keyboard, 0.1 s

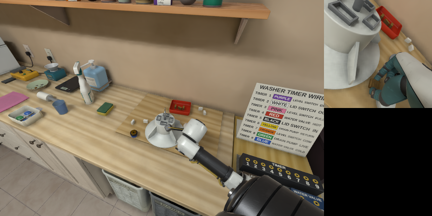R 123 608 466, -1 100 0, 15 0 99, 7, tips 15 30 124, 16 61 125, 6 44 72, -10 40 64, -21 39 57. Base. Head -35 40. Camera 1537, 0 65 76, 100 0 0

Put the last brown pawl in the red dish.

> d1 r10 w8 x7 middle 0 0 -1 ring 0 0 -1 little 0 -1 -1
